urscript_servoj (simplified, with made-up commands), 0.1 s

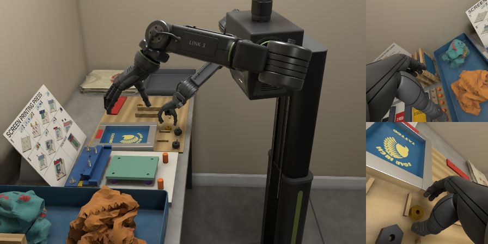R joints -36 56 -10 116 -3 -55 85, 308 -394 53, 0 0 -100, 82 -57 0, 53, tips 13 7 105, 20 72 105, 5 73 105, -9 34 55, -18 33 50. L joints 144 65 -128 115 87 -67 49, 501 285 492, 0 0 -100, -100 0 0, 81, tips 13 10 103, 18 -89 104, 3 -90 105, -11 -90 102, -24 -88 86. Torso joints 923. Base. Camera 530 1240 962, -15 -86 -48, -98 18 -2
right: servoj([-0.6242, 0.9752, -0.1715, 2.0282, -0.0501, -0.9614, 1.4920])
right: rq_move(86)
right: set_thumb([0.013, 0.007, 0.105])
right: set_index([0.020, 0.072, 0.105])
right: set_middle([0.005, 0.073, 0.105])
right: set_ring([-0.009, 0.034, 0.055])
right: set_little([-0.018, 0.033, 0.050])
left: servoj([2.5063, 1.1322, -2.2307, 2.0094, 1.5130, -1.1630, 0.8489])
left: rq_move(0)
left: set_thumb([0.013, 0.010, 0.103])
left: set_index([0.018, -0.089, 0.104])
left: set_middle([0.003, -0.090, 0.105])
left: set_ring([-0.011, -0.090, 0.102])
left: set_little([-0.024, -0.088, 0.086])
set_torso([0.923])
set_base([0.000, 0.000, 0.0000])

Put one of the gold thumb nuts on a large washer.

right: servoj([-0.6011, 0.9550, -0.1916, 1.9965, -0.0622, -0.9461, 1.4850])
right: rq_move(102)
right: set_thumb([0.013, 0.011, 0.105])
right: set_index([0.020, 0.069, 0.105])
right: set_middle([0.005, 0.069, 0.105])
set_base([0.000, 0.000, -0.0001])
